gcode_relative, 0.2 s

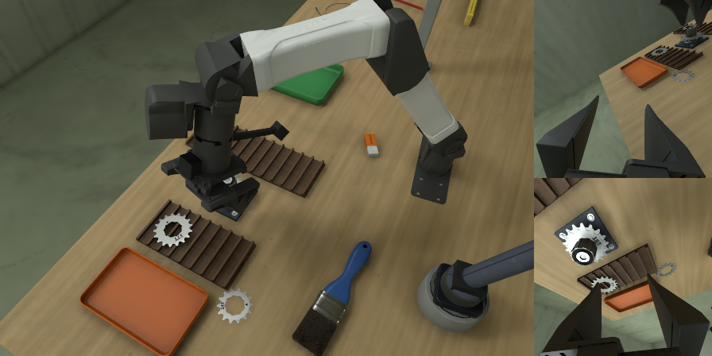R 404 -7 97, 6 29 -96, -91 40 6, 75. L 282 344 108, 88 -41 -26, -48 -69 -55, 75. Camera 188 340 665, 23 -57 -79, -93 -37 -1

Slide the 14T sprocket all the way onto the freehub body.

T1 G91 G1 X-8.5 Y16.7 Z-2.3 A-2.4 B-0.3 C-7.6 S75.0
